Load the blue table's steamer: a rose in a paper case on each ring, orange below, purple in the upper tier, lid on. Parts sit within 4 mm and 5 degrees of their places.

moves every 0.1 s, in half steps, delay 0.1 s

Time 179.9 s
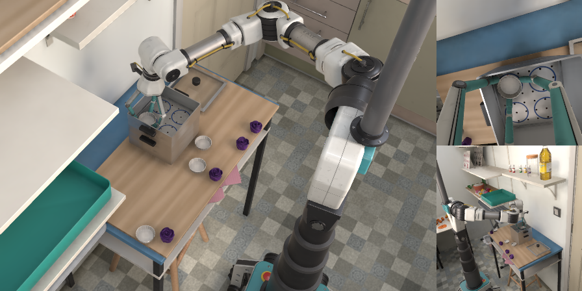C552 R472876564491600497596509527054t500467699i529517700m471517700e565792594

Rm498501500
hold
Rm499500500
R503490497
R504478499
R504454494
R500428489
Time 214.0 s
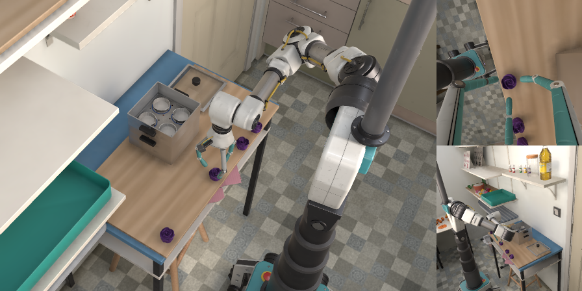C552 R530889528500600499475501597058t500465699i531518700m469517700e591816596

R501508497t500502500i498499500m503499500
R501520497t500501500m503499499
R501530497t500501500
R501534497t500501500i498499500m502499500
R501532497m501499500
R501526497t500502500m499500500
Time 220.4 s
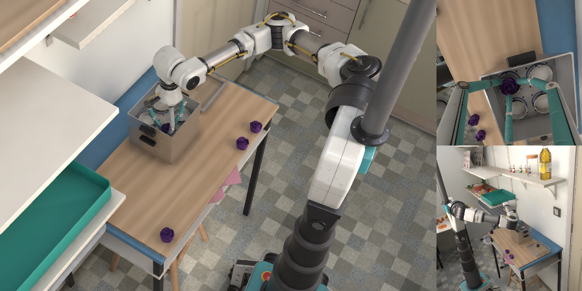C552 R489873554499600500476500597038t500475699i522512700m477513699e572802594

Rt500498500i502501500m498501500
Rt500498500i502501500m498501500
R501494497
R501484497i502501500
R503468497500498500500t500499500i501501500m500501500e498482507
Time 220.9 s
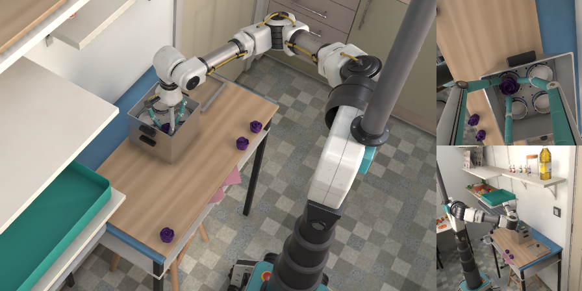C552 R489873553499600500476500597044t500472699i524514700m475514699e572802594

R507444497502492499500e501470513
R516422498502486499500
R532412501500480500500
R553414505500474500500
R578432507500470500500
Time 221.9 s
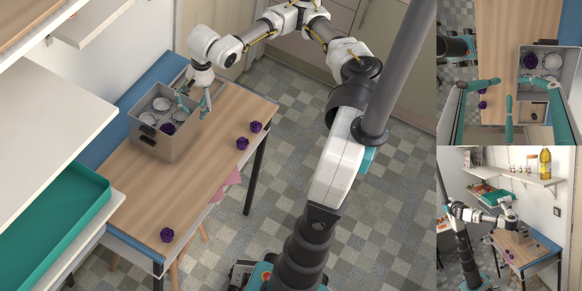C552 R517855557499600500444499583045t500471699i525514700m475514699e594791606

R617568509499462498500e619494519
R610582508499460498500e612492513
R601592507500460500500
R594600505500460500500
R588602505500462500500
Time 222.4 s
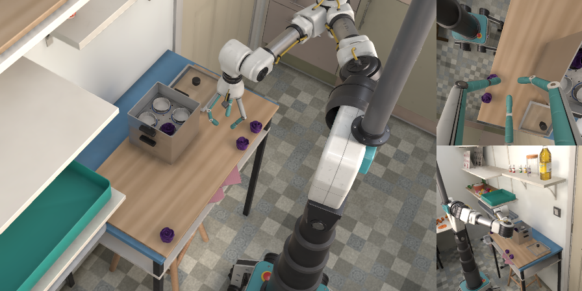C552 R537870559500600500425499566045t500471699i525514700m475514699e612791609

R581598506500464500500
R566582505500470500500
R550560502500478500500
R530536501500486500500
hold
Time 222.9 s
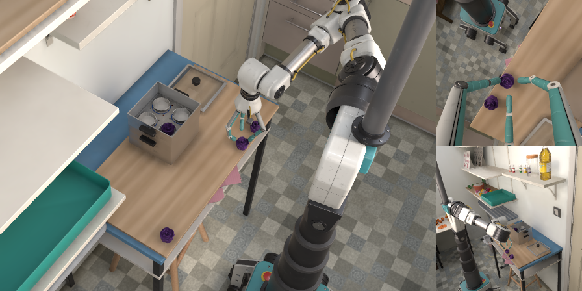C552 R552888560500600500412500548045t500471699i525514700m475514699e626792608

hold
hold
hold
R501508497t500497500i503502500m497502500
R499518498t500496500
R499530498502500499500
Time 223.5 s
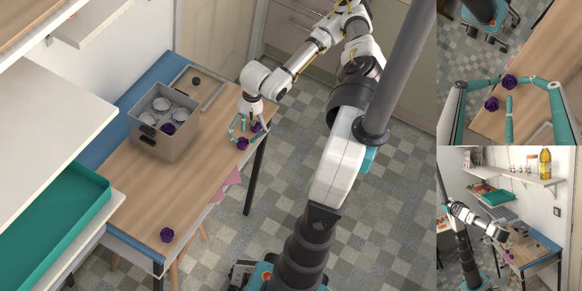C552 R553891561500600500411500546050t500469699i527516700m473516699e627792608

R499534498
R501532497
R501524497
R501514497
R501506497
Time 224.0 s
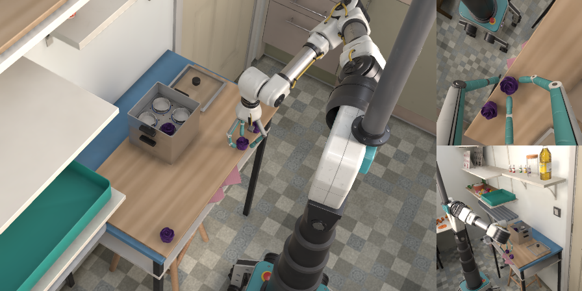C552 R553897561500600500411500546052t500467699i528516700m472516699e625795607

hold
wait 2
Rt500504500i495497500m504498500
hold
Rt500504500i495497500m504498500
Rt500504500i495497500m503498500
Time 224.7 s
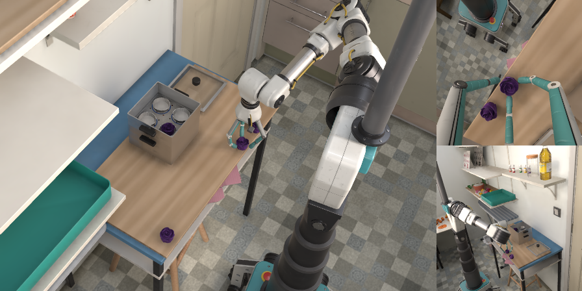C552 R553897561500600500411500546045t500470699i525514700m475515699e625795607

Rt500504501i495497500m503498501
Rt500499500i499500499m504498500
Rt500503499i495497498m504498499
Rt500504498i494496498m505497498
R501492497m504498499
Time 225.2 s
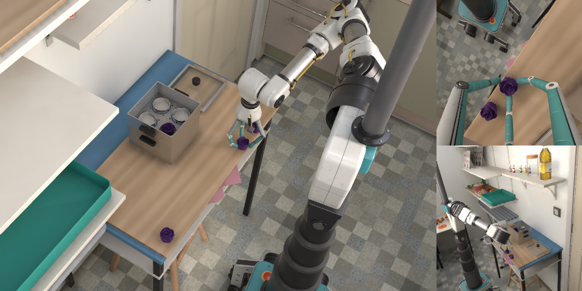C552 R553897561500600500411500546040t500472699i522513699m477513700e625795607

R501478497m504498499
R491454499500494500500i495497499
R477426502500484500500
R458400503500474500500
R443384507500468500500
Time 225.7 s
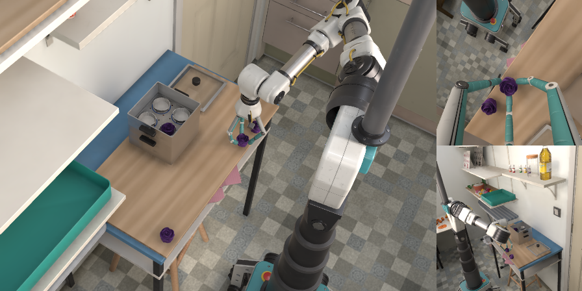C552 R551891561500600500410500543039t500473699i521512699m477513699e625793608

R433376508500464500500e459462511
R429374510500462500500e452464509
R427374511500462500500
R424376509499462498500
R429394510499466498500
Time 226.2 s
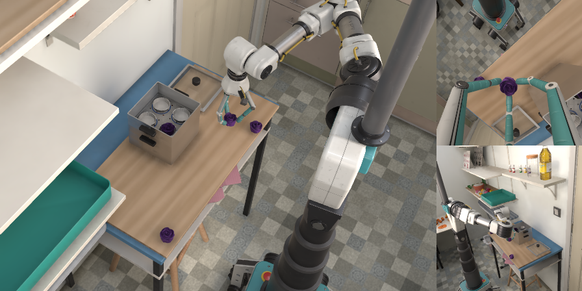C552 R538867564499600500402499519039t500473699i521512699m477513699e616787610

R434420508500472500500
R431454509500476500500
R415484513502474499500
R397508516502472499500i496497499m505497498
R381522519501468502500e411518478
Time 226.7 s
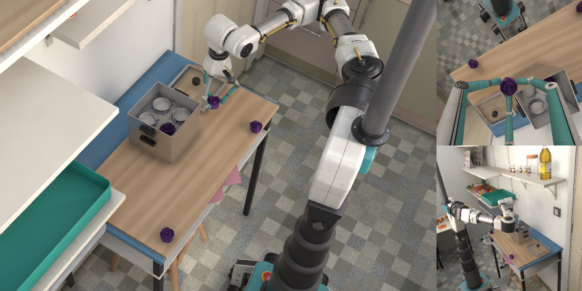C552 R522852566500600500400500498038t500473699i521512699m477513699e603785609

R389526516501470502500e419516477
R411522514501476502500e435510480
R442514509501484502500
R467504504501490502500
R487500501
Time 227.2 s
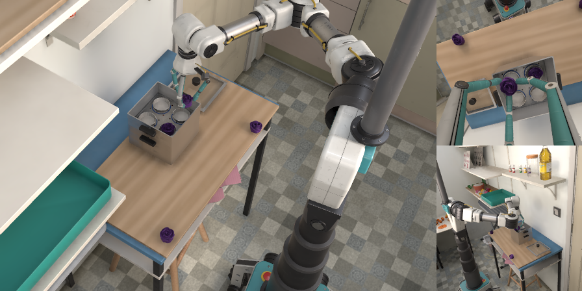C552 R501857570501600500402500478038t500473699i521512699m478513699e586788605

hold
hold
hold
R500510496
R500526496
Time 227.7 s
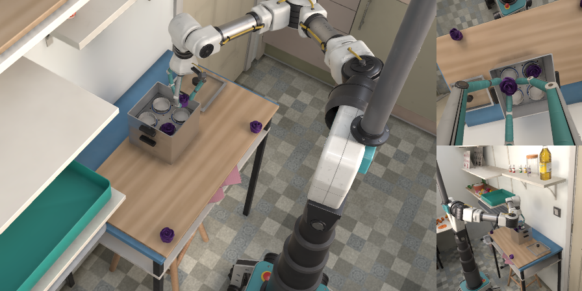C552 R500857571500600500403500476038t500473699i521512699m478513699e585788604

R499548496
R499562496
R500562496
R501552497
R501538497
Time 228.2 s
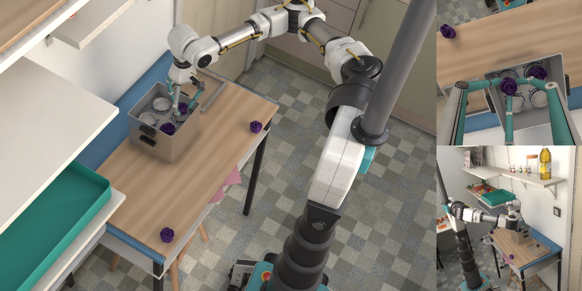C552 R499868570500600500403500476038t500473699i521512699m478513699e585793603

R501526497
hold
hold
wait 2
R501498497t500501500i498499500m502499500
Rt500499500i500500501m500500501
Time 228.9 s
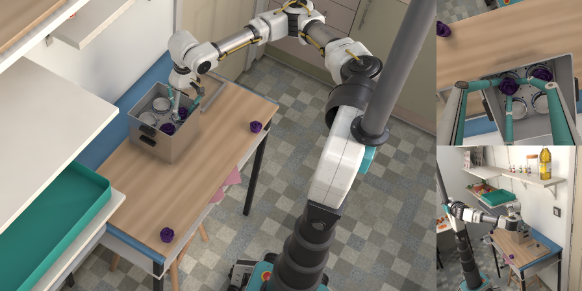C552 R499873570500600500403500476038t500473699i521512699m478512699e585795603

Ri501500500m499500500
Rt500498500i501501500m499501500
Rt500499500i501501499m499501499
hold
R501490497t500501500
R501478497
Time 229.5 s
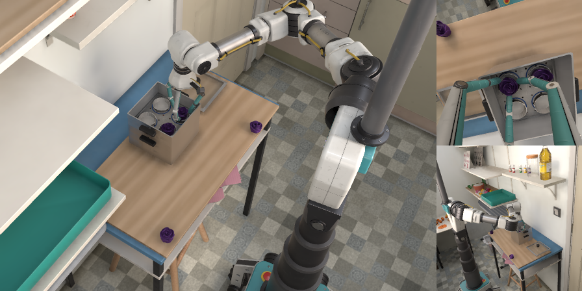C552 R499873570500600500403500476042t500471699i523513699m477514699e585795603

R506458498500498500500
R515438499500494500500i503501500m499500500
R536424504502490499500t500499500
R563416508502486499500i502501500m499501501
R592422510500482500500m499501501
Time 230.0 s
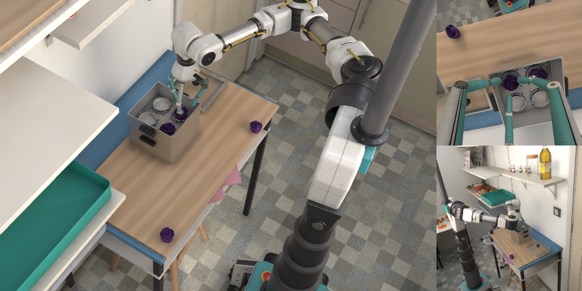C552 R502863571500600500404500473044t500472699i525514699m476514699e587792604

R614436513500478500500
R623458515500478500500e621458527
R623484513499478498500t500500501e620464519
R618514513499480498500e619468510
R614542513499478498500
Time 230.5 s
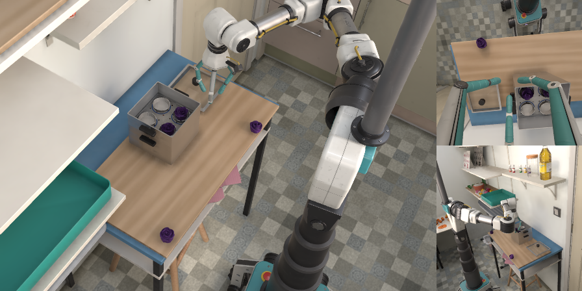C552 R525853574499600500409499459045t500471699i525514699m475515699e608783610

R609564512499478498500
R605580512500478500500
R600590511500478500500
R596598511500478500500
R589600509500478500500
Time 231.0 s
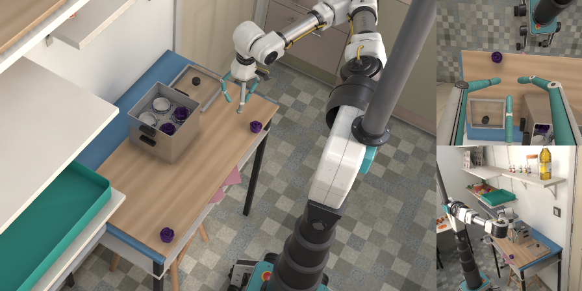C552 R548869577499600500417499445045t500471700i525514699m475515699e631780609

R585600511502478499500
R576588508502480499500
R560568505500484500500
R539544502500490500500
R522522500
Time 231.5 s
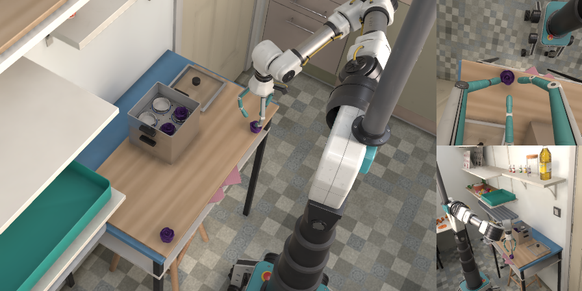C552 R564888580500600500426500433045t500471700i525514699m475515699e643777607

hold
hold
hold
R501508497t500497500i502502500m498501500
R501520497t500496500i503502500m497501500
R501532497
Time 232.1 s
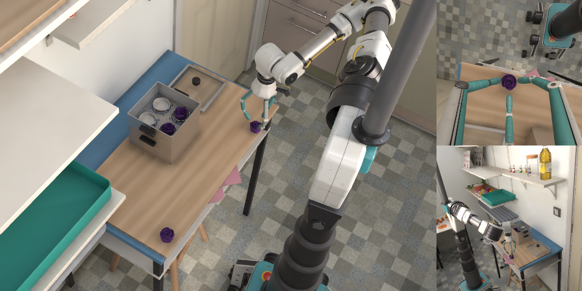C552 R565890580500600500426500433046t500471700i526515699m475515699e643777607

R501536497
R501532497
R499524496
R500514496
R501506497
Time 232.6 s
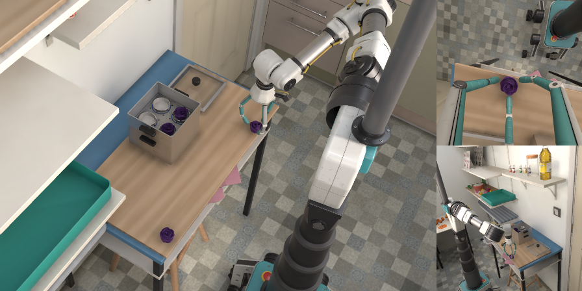C552 R565896580500600500426500433052t500467700i528516699m472516700e641780607

hold
hold
hold
Rt500506500i496498500m505498500
hold
Rt500506500i496498500
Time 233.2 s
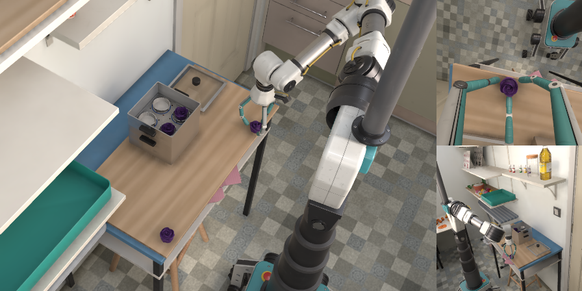C552 R565898580500600500426500433047t500470700i526515699m474515700e641781607

Rt500506500i496498500m504497500
Rt500506500i496498500m504497500
Rt500501499i496497500m500499500
Rt500504498i496497498m505497498
Rt500506498i495496498m506496498
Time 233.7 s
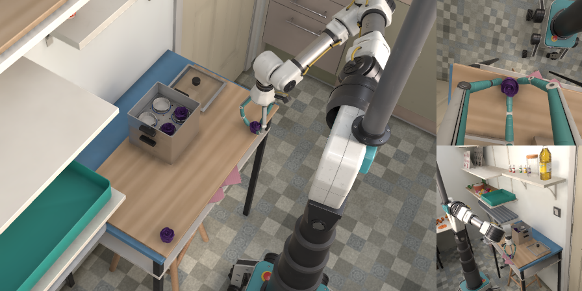C552 R565898580500600500426500433040t500474700i523513700m476514700e641781607

R499492498i496498499
R499478498500498500500
R490458497500492500500t500505499i495497499
R473434497500482500500t500504499
R450416498500474500500
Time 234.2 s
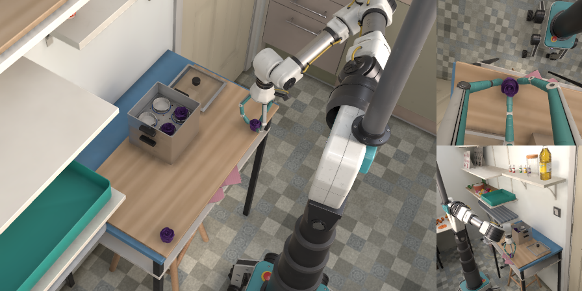C552 R564894580500600500428500431038t500476699i523514699m478514699e641780607

R428404497502466499500
R416398498502460499500
R409394496500458500500
R407392497500458500500e431502511
R405394497500458500500
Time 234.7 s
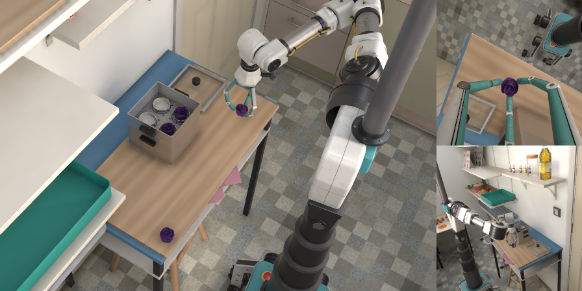C552 R546872580500600500450500413038t500476699i523513699m478514699e631781609

R403396498500458500500
R401400499500458500500
R405414497500460500500
R411440495500466500500
R407468497500468500500
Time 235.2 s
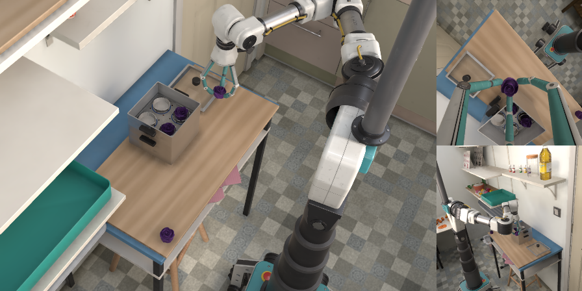C552 R526853580500600500477500403037t500476699i522513699m478513699e613781610

R394492497502466499500
R380508498503462501500e393518483
R369516498503460501500e384516476
R364518498501460502500
R366518497501460502500
